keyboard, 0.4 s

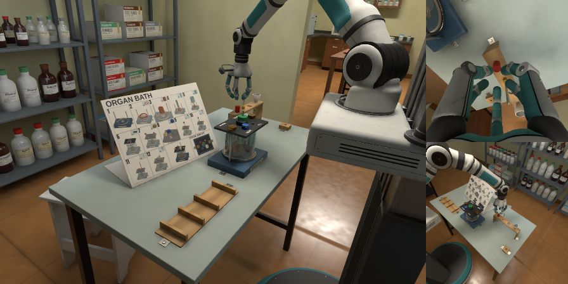R 133 356 1254, 1 100 -1, 41 1 91, 35, tips 0 -25 147, 24 -8 147, 15 20 146, -15 21 146, -24 -8 147. Base. Camera 552, 2 43 90, 100 -5 0

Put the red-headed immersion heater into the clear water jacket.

> f6 s1
